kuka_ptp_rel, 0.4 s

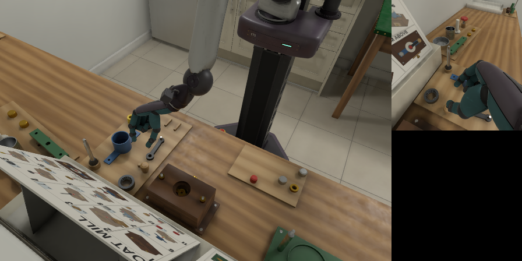R joints 15 57 15 94 74 -41 -1, 655 -133 138, 51 5 -86, 10 -100 0, 19, tips 15 23 124, 15 70 126, 6 44 74, -10 40 66, -22 39 60. Torso joints 798. Base. Camera 1005 241 730, -58 -33 -74, -52 85 3

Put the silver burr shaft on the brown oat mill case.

PTP_REL {A1 7.65, A2 2.13, A3 -0.24, A4 -11.39, A5 8.88, A6 7.63, A7 -21.79}
